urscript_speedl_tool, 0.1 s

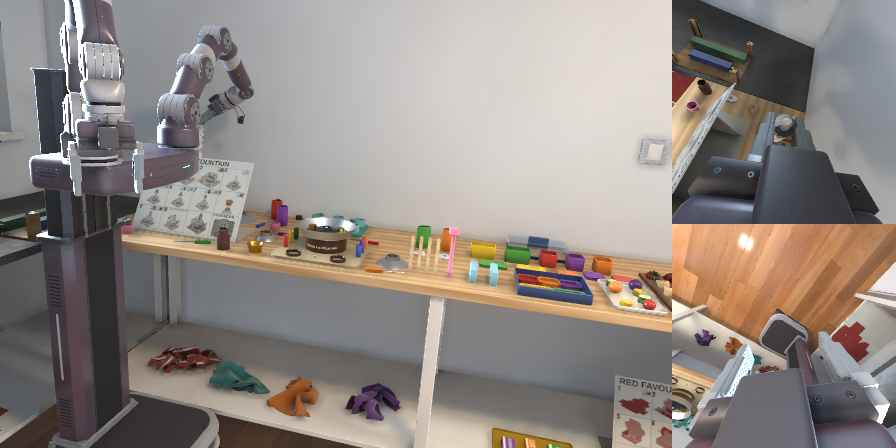R -415 200 941, 0 100 0, -87 0 -49, 94. L -524 143 2052, -79 58 20, 16 -11 98, 26. Base. Camera 1337, 1 25 97, 100 -6 0

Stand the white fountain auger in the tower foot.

speedl(in_tool([0.000, 0.000, 0.000, 0.00, 0.00, 0.00]), a=5) # right
rq_move(0) # right
speedl(in_tool([-0.115, 0.036, -0.203, -0.61, 0.00, 0.42]), a=5) # left
rq_move(201) # left
set_base([0.000, 0.000, 0.00])
